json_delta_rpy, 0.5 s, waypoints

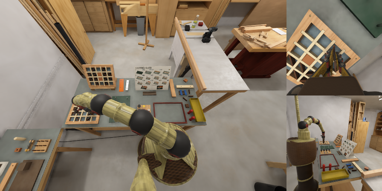R 498 626 922, 0 1 -100, -83 -56 -1, 7. Base. Camera 44 187 1890, 48 -11 -87, -22 -98 1

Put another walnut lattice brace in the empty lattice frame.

{"arm": {"position": {"x": 1.1, "y": -5.1, "z": -11.3}, "rotation": {"roll": -0.4, "pitch": -0.1, "yaw": 0.3}, "grip": 0.00}, "base": {"forward": -0.1, "left": -0.2, "turn_left": 0.0}}
